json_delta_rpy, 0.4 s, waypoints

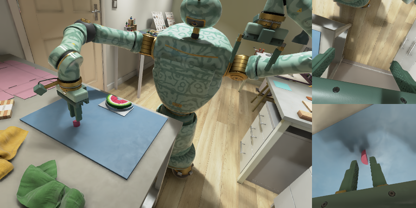R 626 -304 819, 0 0 -100, -27 -96 0, 23. L 344 226 1077, 0 0 -100, 0 100 0, 110. Base. Camera 977 78 1218, -81 -21 -55, -34 93 15

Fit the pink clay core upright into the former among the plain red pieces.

{"right": {"position": {"x": 0.5, "y": -0.2, "z": -14.6}}, "left": {"position": {"x": -0.2, "y": 0.2, "z": 0.1}}, "base": {"forward": 0.0, "left": 0.1, "turn_left": 0.0}}
